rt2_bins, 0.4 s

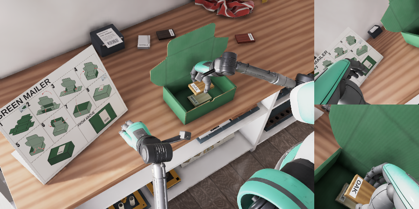R 552 -122 944, 0 0 -100, 98 -20 0, 51, tips 15 12 124, 21 78 125, 4 77 125, -13 77 122, -28 74 109. L 484 248 1007, 23 -5 -97, -94 25 -24, 79, tips 15 0 124, 21 -94 125, 4 -94 125, -12 -95 122, -28 -96 107. Base. Camera 18 593 1924, 46 -42 -78, -68 -73 -1

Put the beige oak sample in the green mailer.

0 127 128 87 127 129 128 160 128 128 128 128 128 128 128 128 128 128 128 128 128 128 128 128 128 128 128 128 128 44 128 128 128 128 128 128 128 128 128 128 128 128 128 128 128 128 128 128
